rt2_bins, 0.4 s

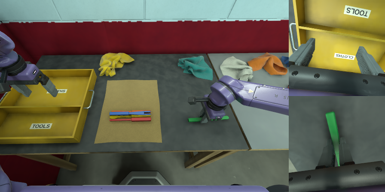R 392 -266 18, 0 0 -100, 100 8 0, 15. L 432 397 158, 0 0 -100, 0 100 0, 94. Base. Head 0 54. Camera 123 0 568, 58 0 -81, 0 -100 0

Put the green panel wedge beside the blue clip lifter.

0 128 131 146 128 128 128 229 128 128 128 128 128 128 0 128 128 128 128 128
